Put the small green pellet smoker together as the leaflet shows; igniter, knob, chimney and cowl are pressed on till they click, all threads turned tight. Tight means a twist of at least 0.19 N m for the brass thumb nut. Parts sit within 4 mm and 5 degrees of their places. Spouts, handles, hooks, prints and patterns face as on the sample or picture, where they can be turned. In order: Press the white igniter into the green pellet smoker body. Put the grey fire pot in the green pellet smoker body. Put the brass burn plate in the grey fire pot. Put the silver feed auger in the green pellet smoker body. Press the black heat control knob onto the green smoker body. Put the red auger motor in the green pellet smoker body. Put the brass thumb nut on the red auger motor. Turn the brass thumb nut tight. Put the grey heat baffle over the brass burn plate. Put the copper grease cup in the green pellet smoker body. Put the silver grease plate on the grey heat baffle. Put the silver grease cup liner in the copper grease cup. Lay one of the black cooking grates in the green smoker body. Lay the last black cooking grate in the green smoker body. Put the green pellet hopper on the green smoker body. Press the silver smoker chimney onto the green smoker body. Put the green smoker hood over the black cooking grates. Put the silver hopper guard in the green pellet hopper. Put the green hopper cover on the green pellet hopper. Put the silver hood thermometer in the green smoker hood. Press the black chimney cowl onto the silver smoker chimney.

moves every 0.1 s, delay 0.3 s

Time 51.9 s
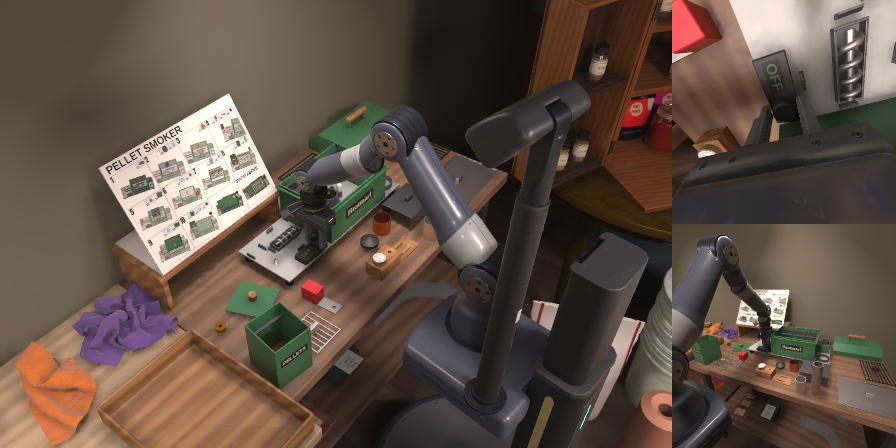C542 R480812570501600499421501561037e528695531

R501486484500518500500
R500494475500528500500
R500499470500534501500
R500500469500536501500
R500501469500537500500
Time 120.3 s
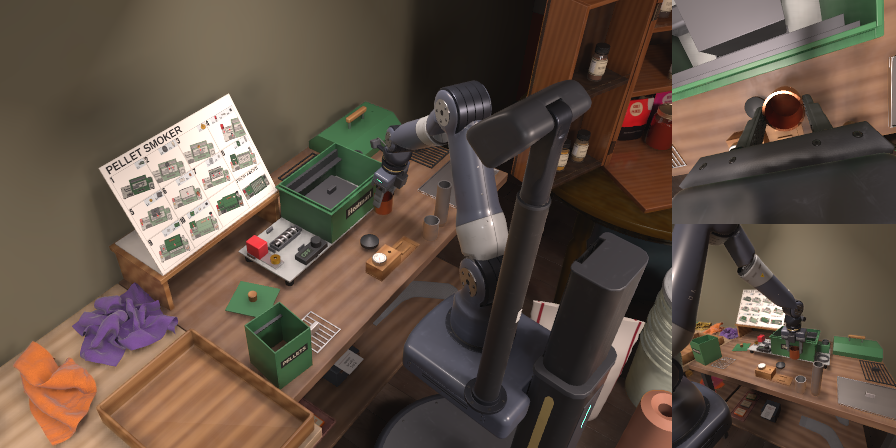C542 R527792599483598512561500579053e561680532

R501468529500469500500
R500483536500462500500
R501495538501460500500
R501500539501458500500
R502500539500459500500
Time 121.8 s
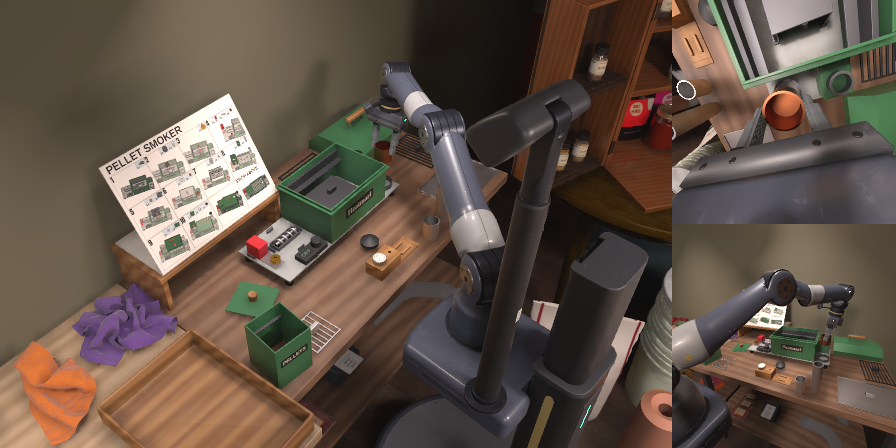C542 R528791642487598483421500561053e557721571

R500511499
R500502499
hold
hold
R501501498
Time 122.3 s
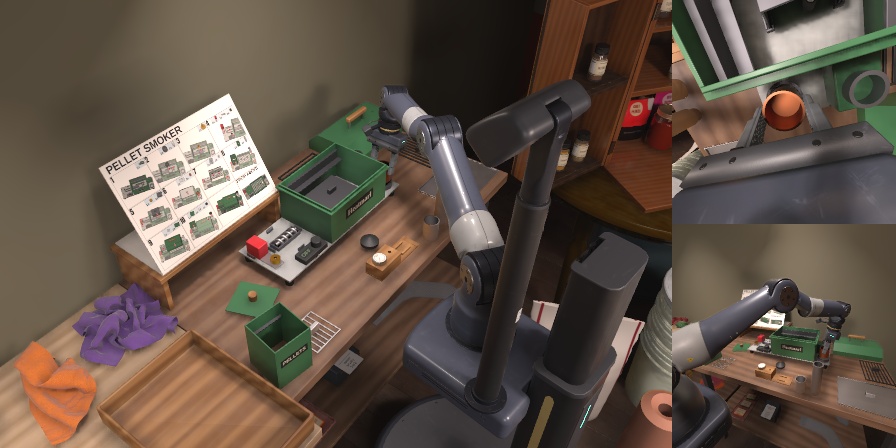C542 R528804642487598483421500561053e557725573

R501503498
R500505499
R500505499
R500506499
R501506499
R500506499
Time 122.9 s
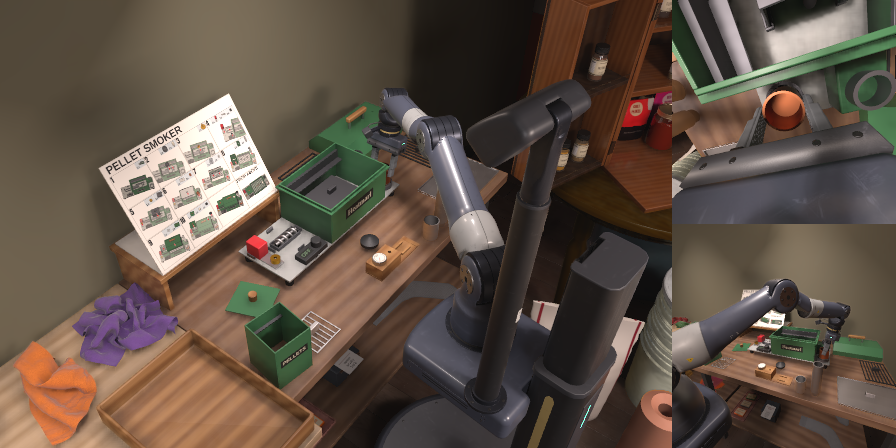C542 R528806642487598483421500561053e557726573

R500504499
hold
hold
R501500499500500500510
R501500499500500500508
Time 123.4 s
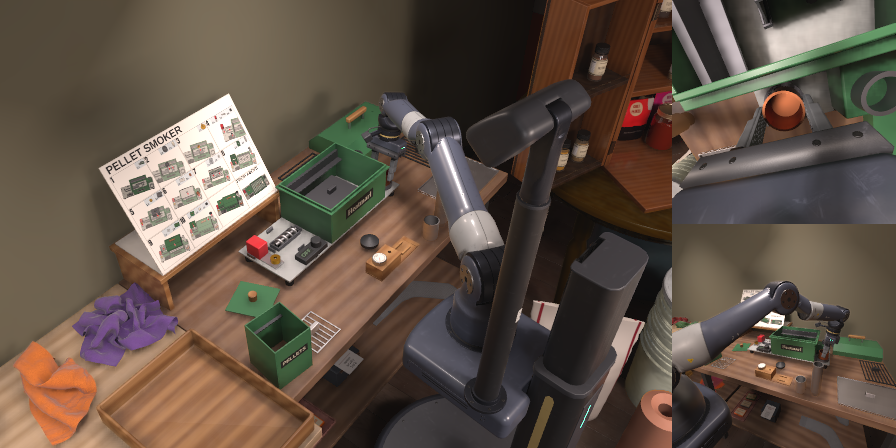C542 R528809642487598483421500561053e556727573

hold
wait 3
R500490499
R501481499
R505476500
R512478502501500499465
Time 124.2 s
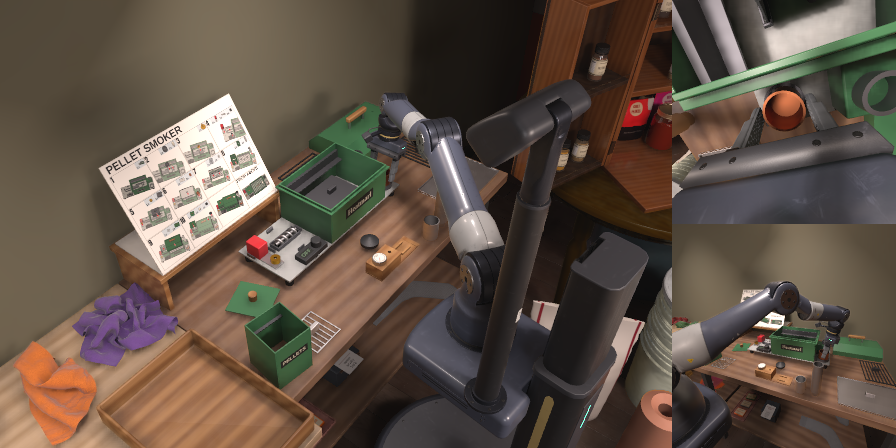C542 R528809642487598483421500561061e556727573

R529486506502500498500
R544496509503500498500
R553505511504500497500
R554510512504500497500
R553517511504500497500
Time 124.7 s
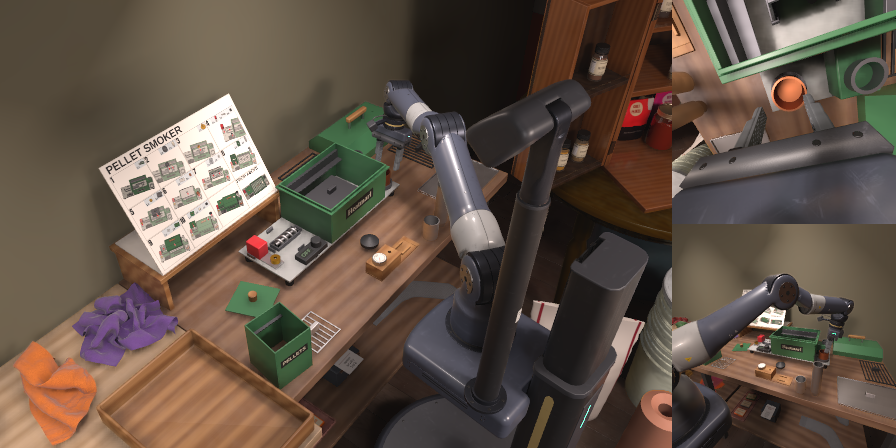C542 R534800643489598484421500561051e560722572

R552521511504500497500
R550522511504500497500
R551522511504500497500
R551520511505500496500
R550516511505500496500
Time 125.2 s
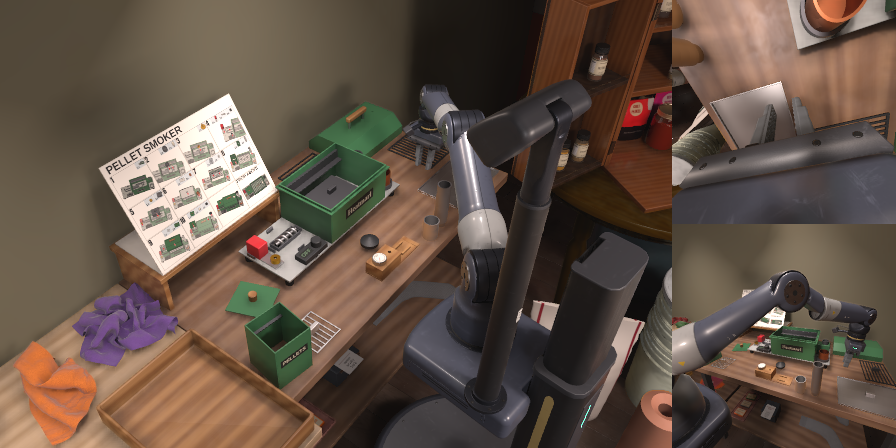C542 R563807650493599491421500561026e573722574

R537510507
R523504504502500499500
R510501502
R503499500
hold
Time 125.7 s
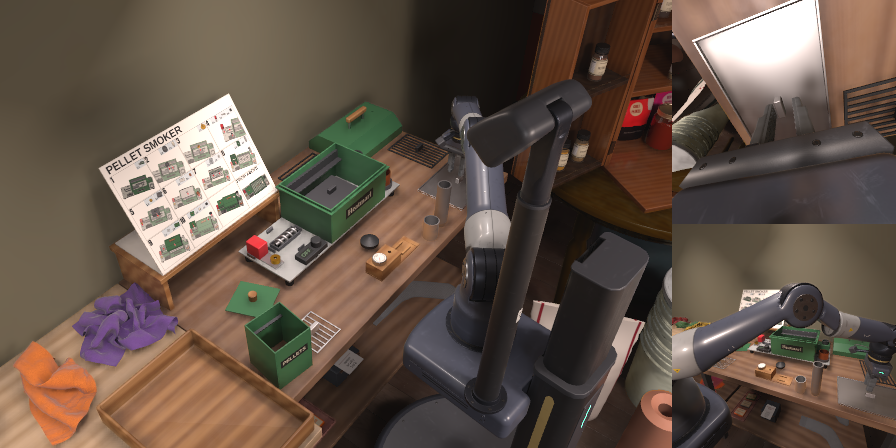C542 R589817656499600498421500561026e584729577

hold
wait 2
R499499499
R498499499
hold
hold
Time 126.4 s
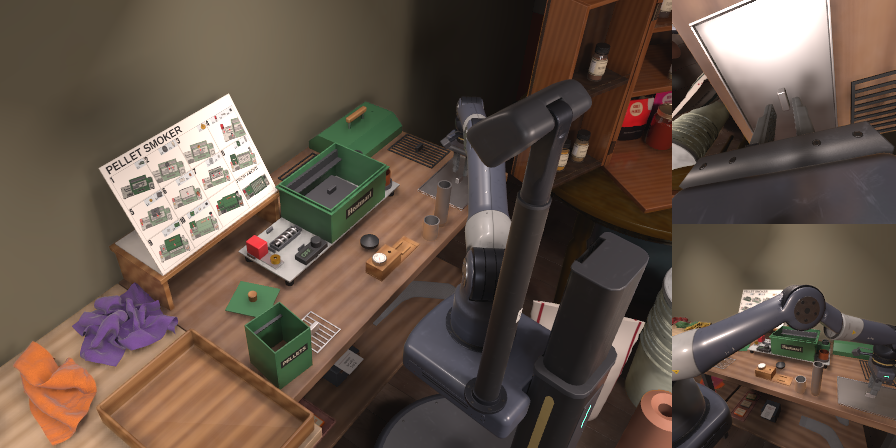C542 R592817656499600499421500561026e585730577

hold
R501503499
R501508498
R501512499
R500514499
R500512499
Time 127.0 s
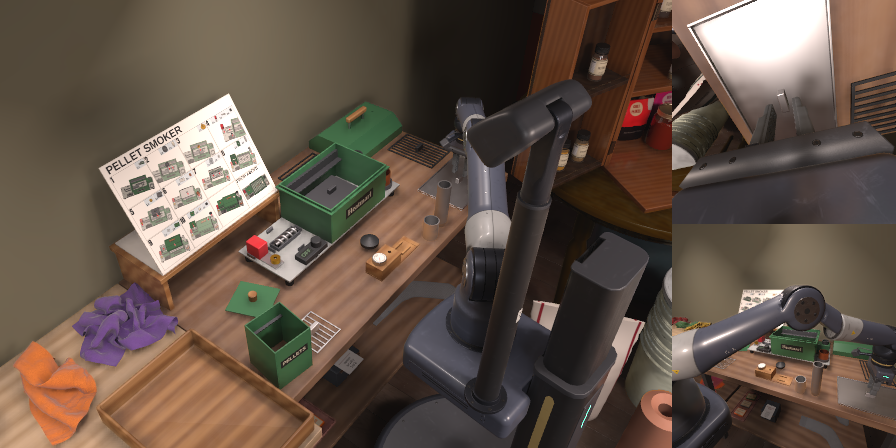C542 R591819656499600499421500561026e585730577

R500507499
hold
R500500499
R500499499500500500474
hold
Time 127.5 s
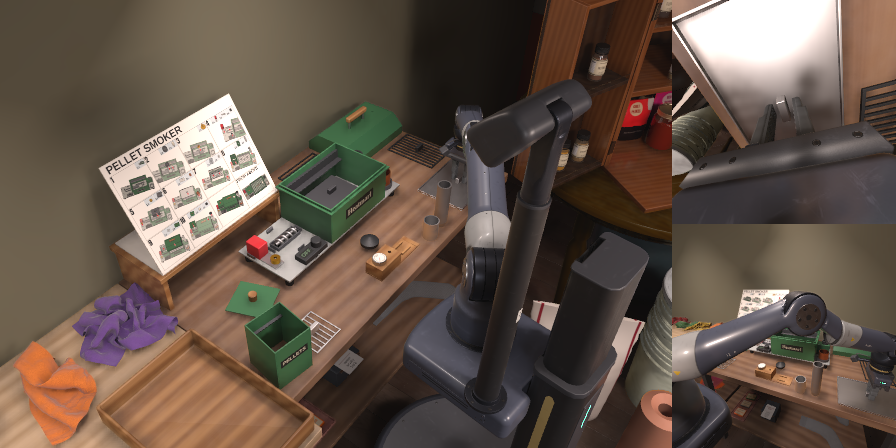C542 R592825656499600499421500561026e585733578

hold
hold
hold
hold
hold
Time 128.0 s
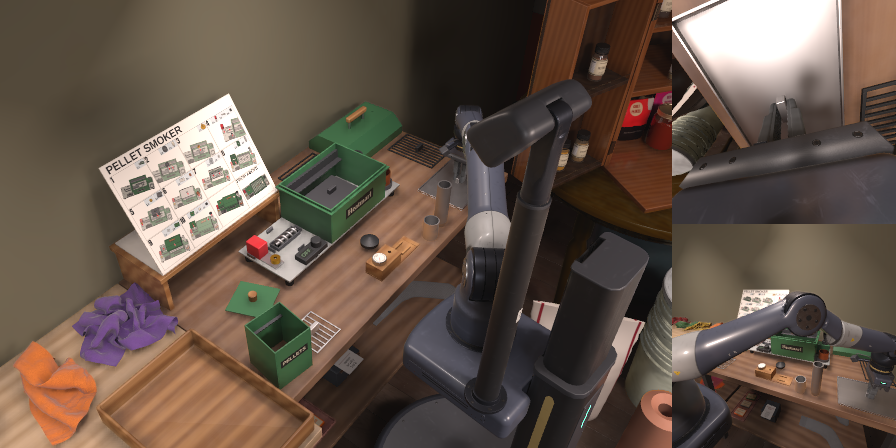C542 R592825656499600499421500561012e585733578

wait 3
R500492499
R500481499
R500463499
R500447499
R497440497
R493443495
R483448492
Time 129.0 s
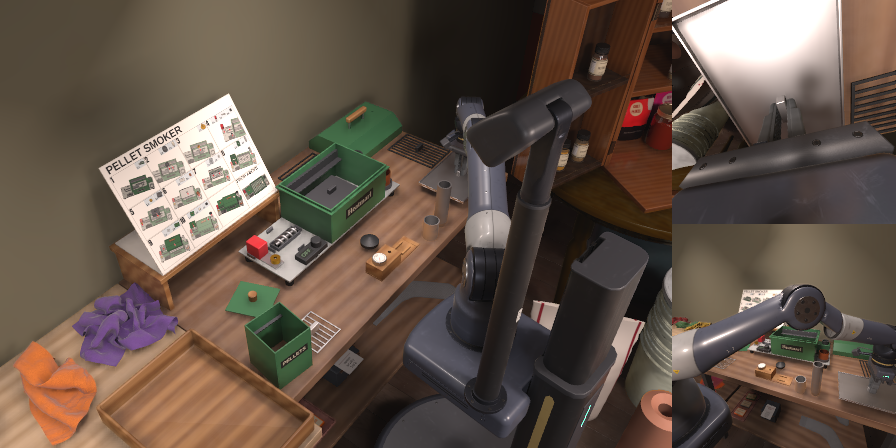C542 R592814656499600499421500561011e585729577

R472452488
R463459483
R459467481
R454479480
R451490479
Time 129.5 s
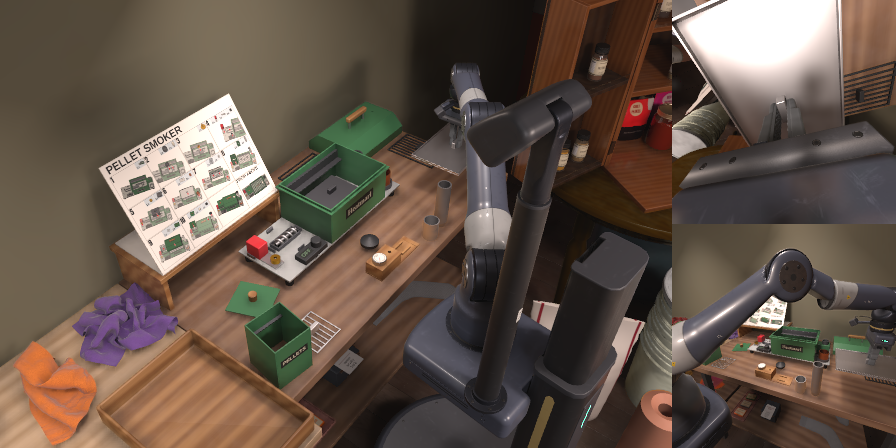C542 R582787652499600499421500561011e581714570

R449496477
R450498477
R449498478
R449498478
R449497478
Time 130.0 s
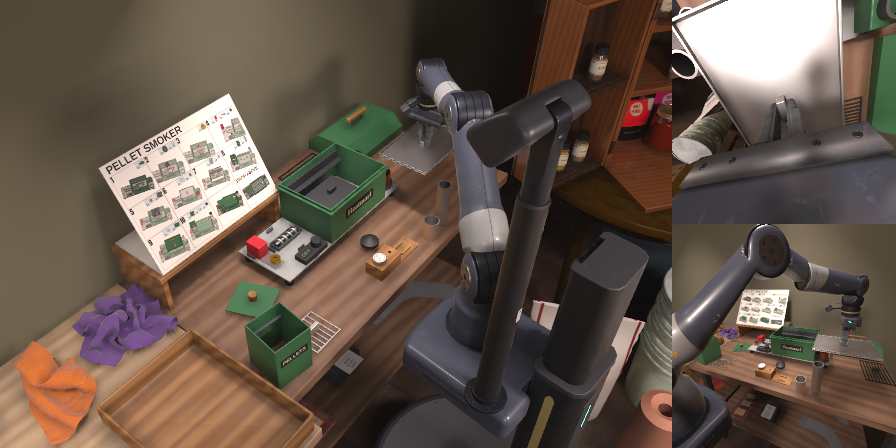C542 R556780642500600499421500561011e569701561

R450498478
R450498478
R449498477
R450497478
R450498478
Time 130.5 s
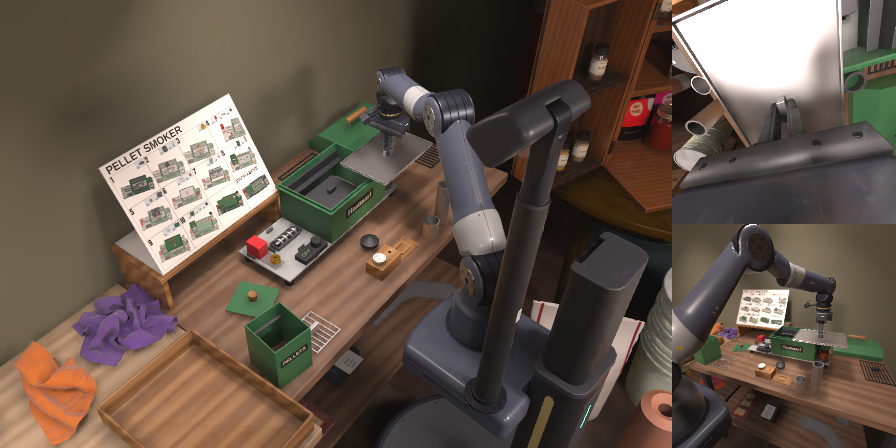C542 R528780630500600499421500561011e557697554

R450499478
R453500480
R464503484
R478507490
R491504495
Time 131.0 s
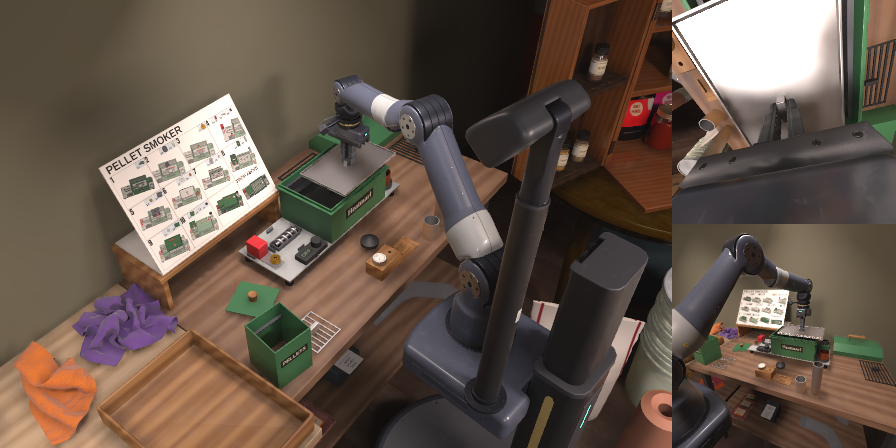C542 R497780618500600499421501561011e542699549

hold
hold
hold
hold
hold
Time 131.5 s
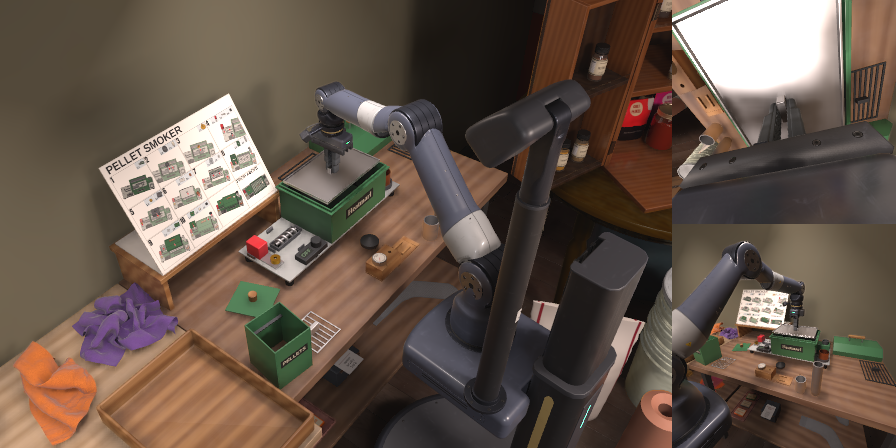C542 R491782615500600499421500561011e538701548

R502499500
hold
R502498500
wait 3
R501501500
R501504501
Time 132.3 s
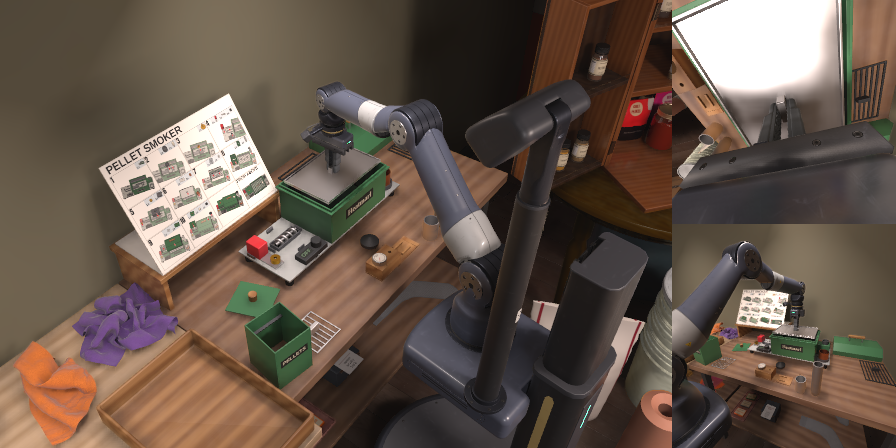C542 R492782615500600499421500561011e539701548

R501506500
R501506500
R501507499
R501509499
R501512499
R501514500
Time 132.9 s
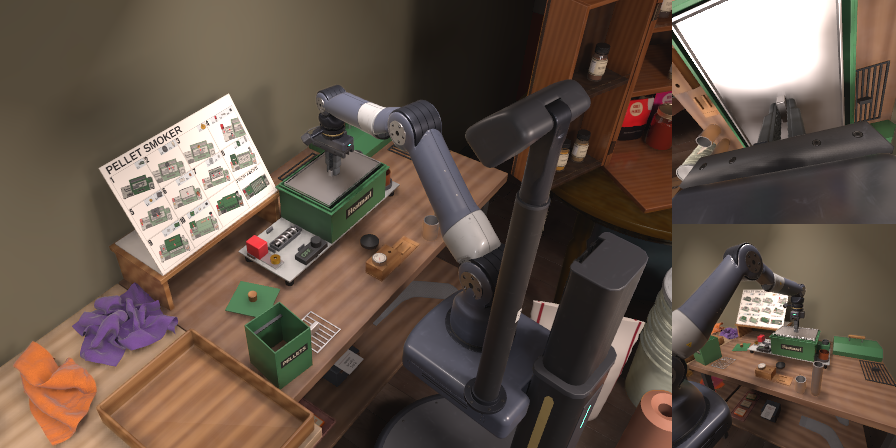C542 R492786616500600499421500561011e538702549

R501514500
R501512499
R501508499
R500505499
R500502499
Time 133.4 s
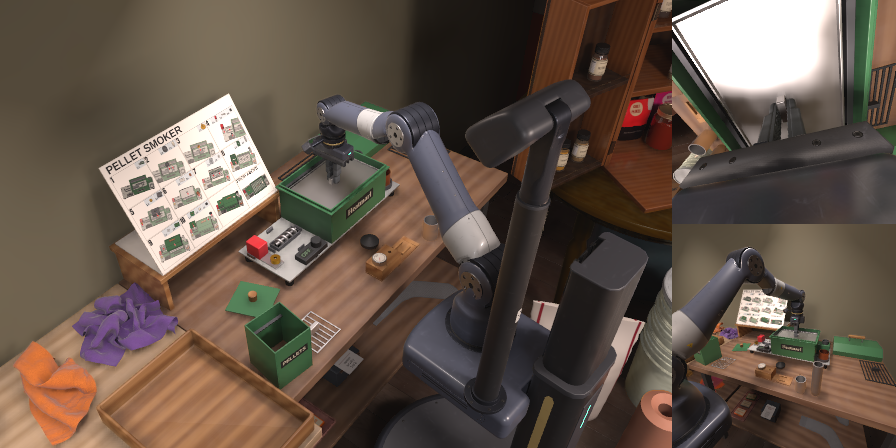C542 R492794616500600499421501561011e537705551

hold
hold
R501500500500500500510
R501500500500500500507
hold
hold
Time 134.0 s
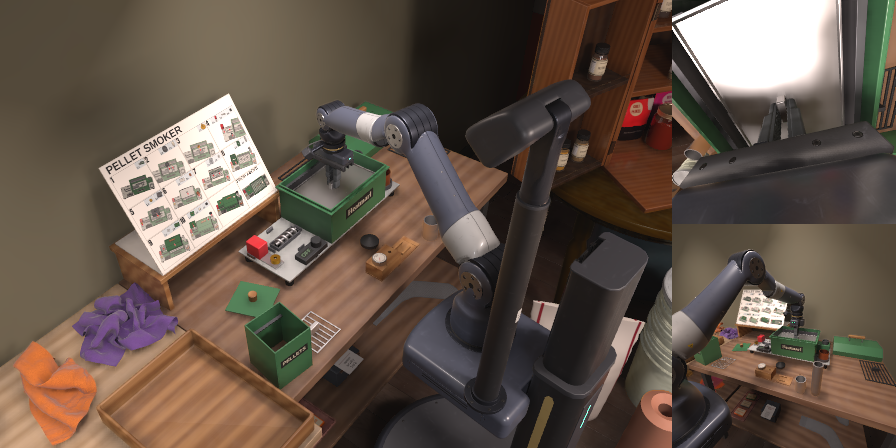C542 R492797616500600499421500561011e537705551

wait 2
R501493499
R502484499
R504471498
R510462496500500500538
R524469492
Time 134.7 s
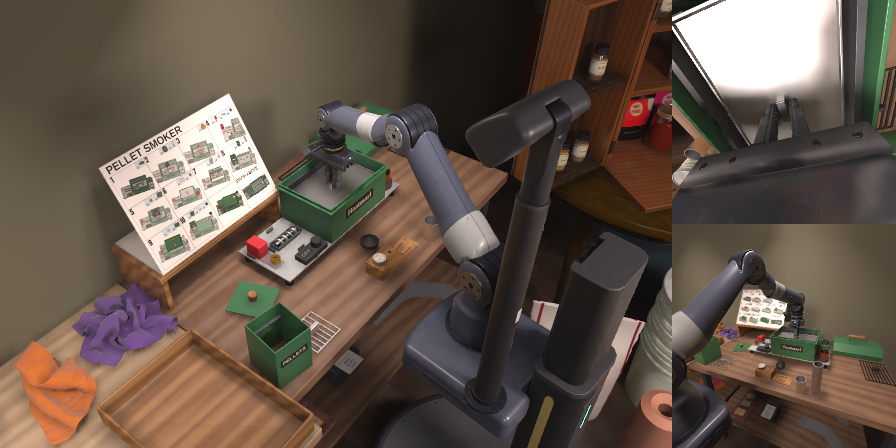C542 R492796616500600499421501561018e537705551

R537483488
R545493485
R548498484
R550499484
R550499484
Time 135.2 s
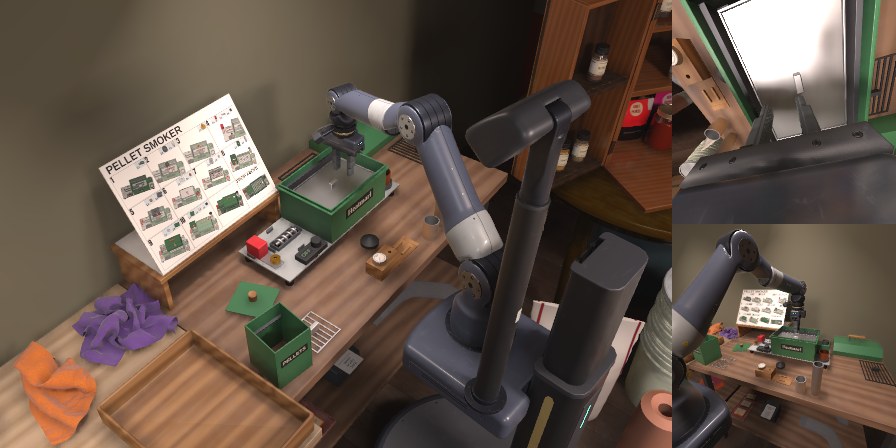C542 R504781612500600499421500561044e547692543

R549501483
R549504484
R546512485
R542523486
R538531488
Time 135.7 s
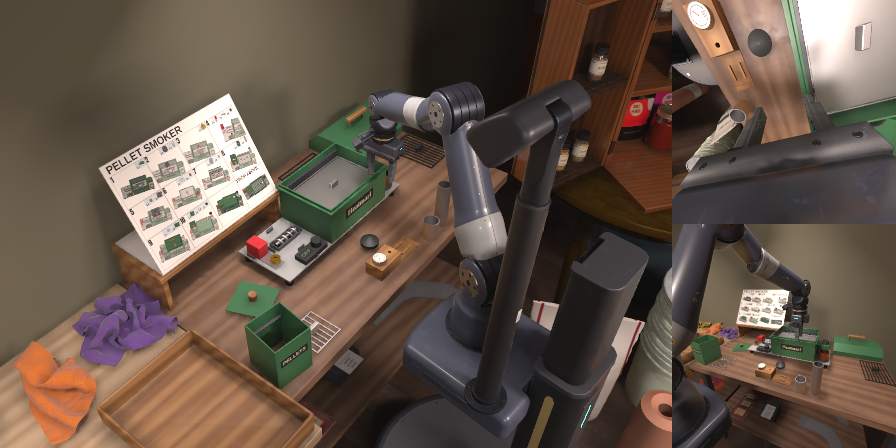C542 R530782603499600499421500561056e561681534

R536534489
R535535489
R534534489
R526527491
R517517494
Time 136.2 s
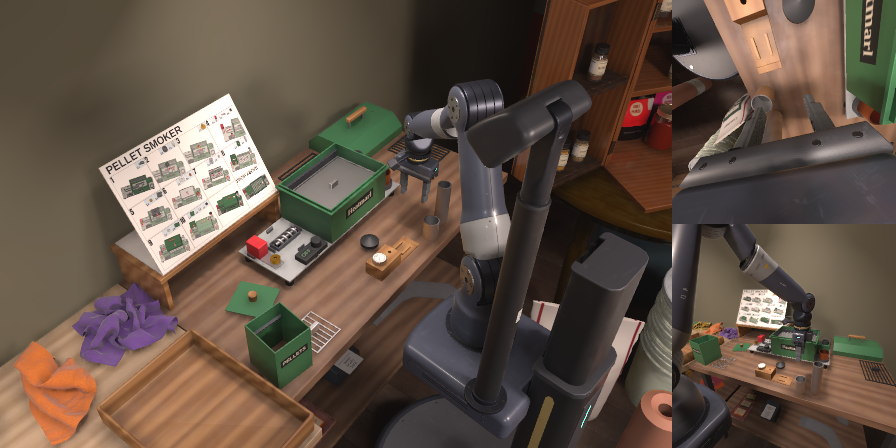C542 R552796596499600499421500561056e568681536

R508508497
R503503499
R500500499
hold
hold
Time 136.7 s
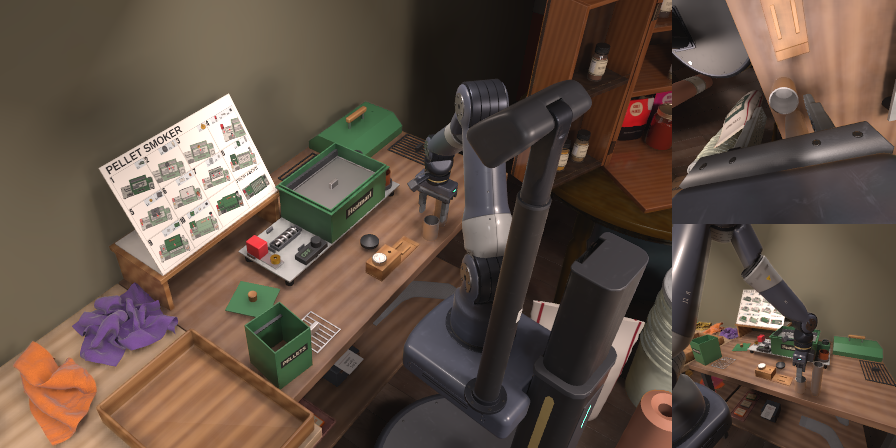C542 R562807592499600499421500561056e571683539

hold
hold
R499500500
hold
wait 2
R501507499
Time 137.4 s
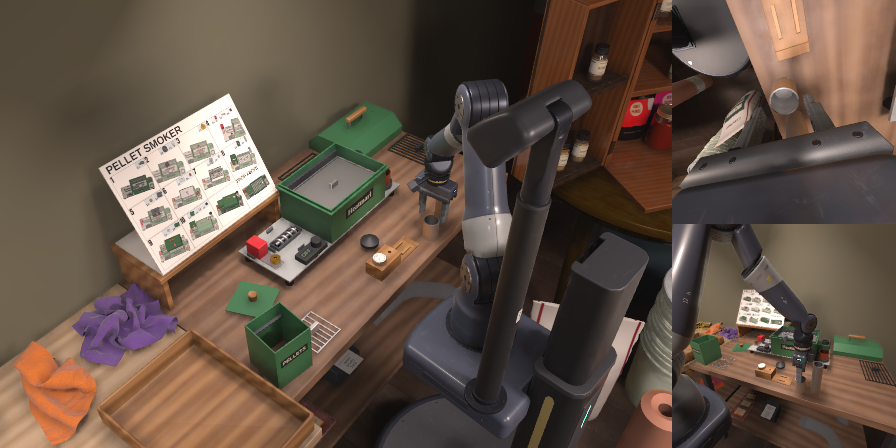C542 R561807592500600499421500561056e570683539

R501514499
R500515499
R500512500
R500507500
hold
hold
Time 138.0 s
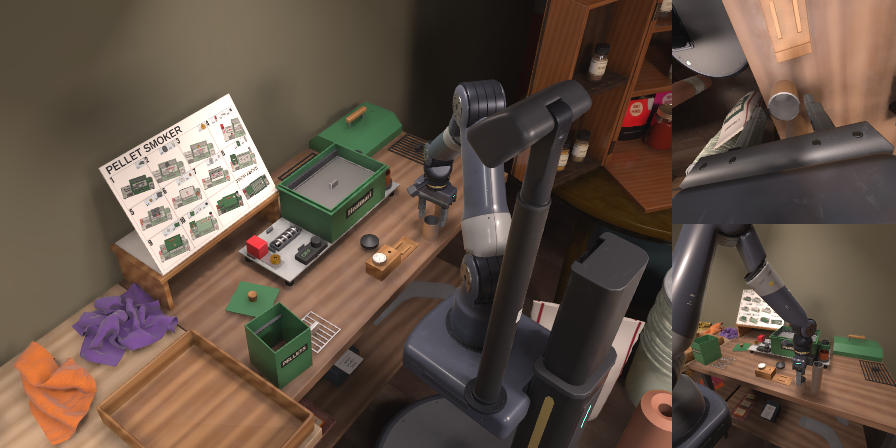C542 R562812592500600499421501561056e570685543

R500499499500500500486
hold
hold
hold
hold
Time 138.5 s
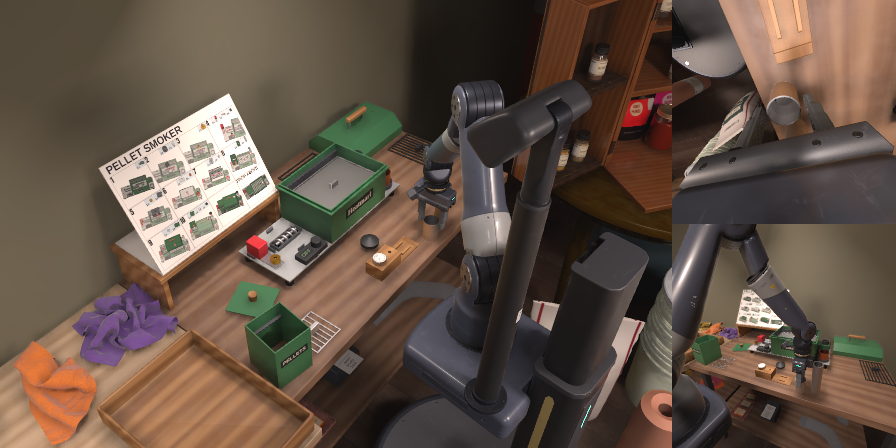C542 R561814592500600499421501561047e570686544

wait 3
R501492500
R501481500
R500465499
R500451499
R500443499
R500444500
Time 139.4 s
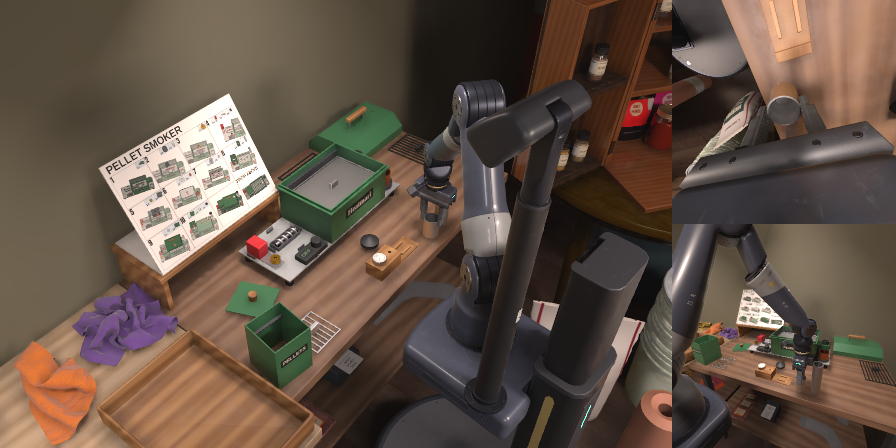C542 R562810592500600499421501561044e570684541

R498444504
R494447509
R485458521
R477468534
R471484542
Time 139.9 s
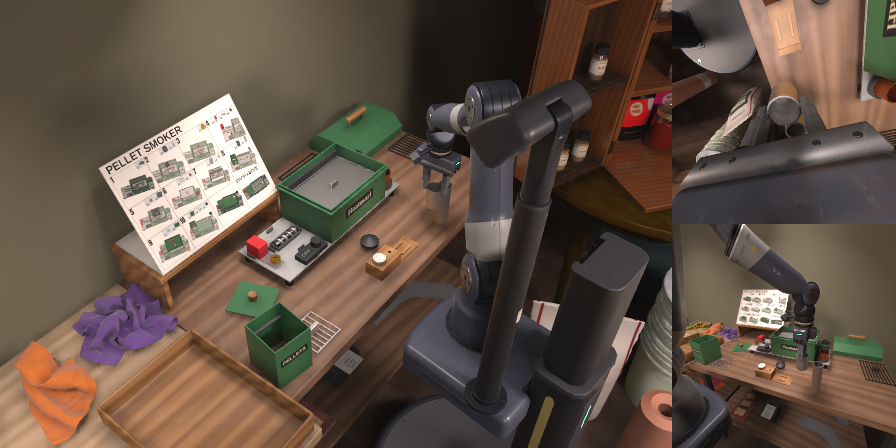C542 R561778593500600499421500561044e573674522

R470496545
R468500547
R469501547
R469501547
R470503545
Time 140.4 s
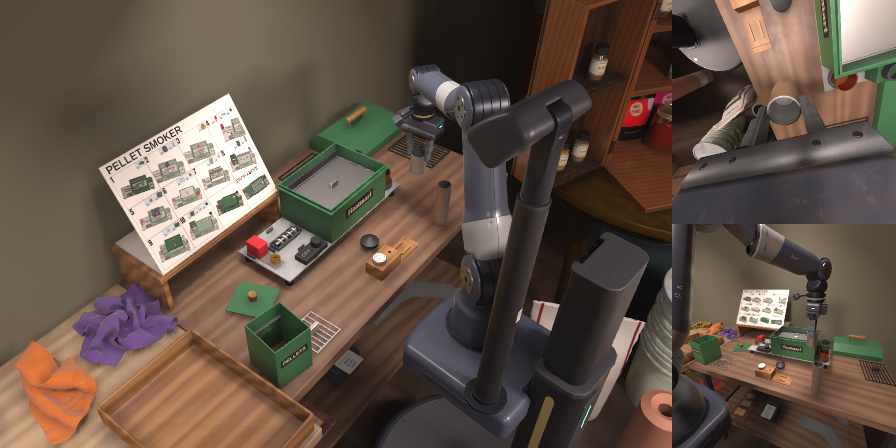C542 R549767611500600499421501561044e568680534

R472515541
R476529535
R485541523
R494546509
R499537502
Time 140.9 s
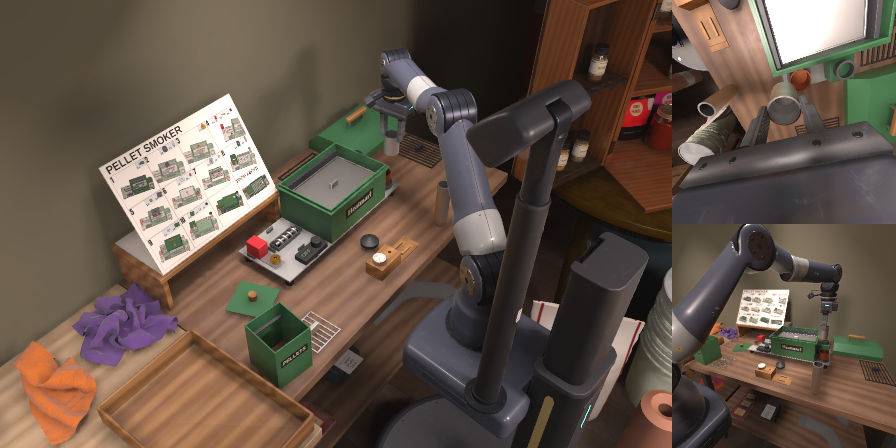C542 R532770636500600498421501561044e558700557

R500523500
R501511499
hold
hold
hold
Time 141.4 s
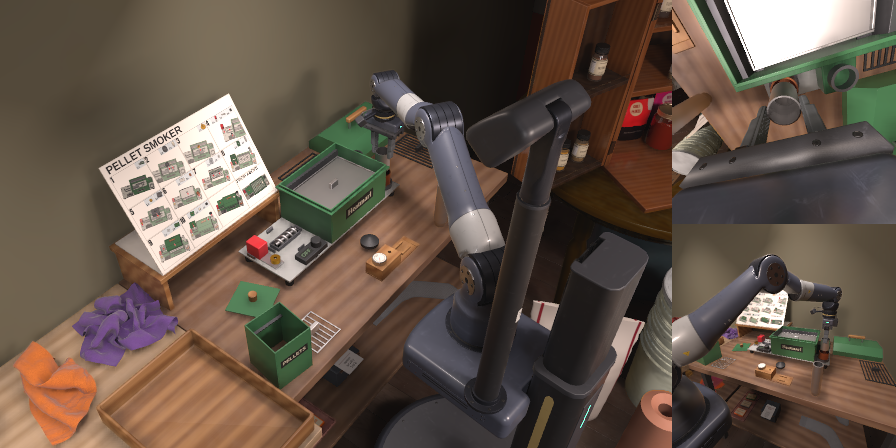C542 R528790642500600498421501561044e554711564

hold
hold
hold
R501498499
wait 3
R500502499
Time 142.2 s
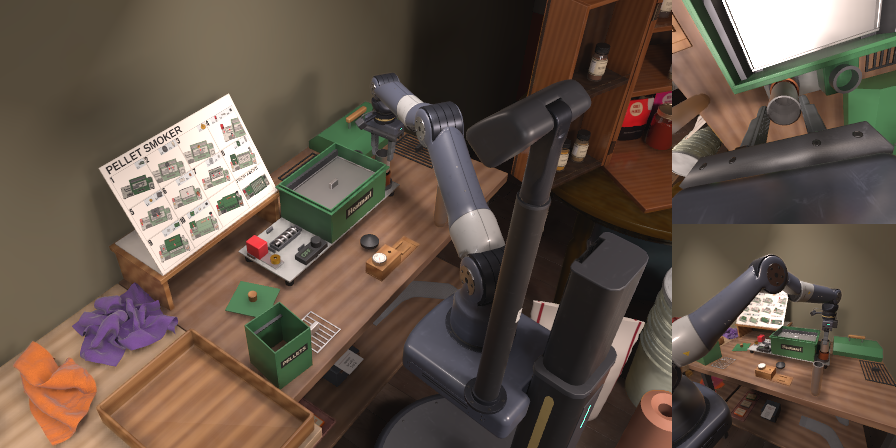C542 R528790642500600499421501561044e554711564

R500506499
R500507499
R500506499
R501503499
R501501499
hold
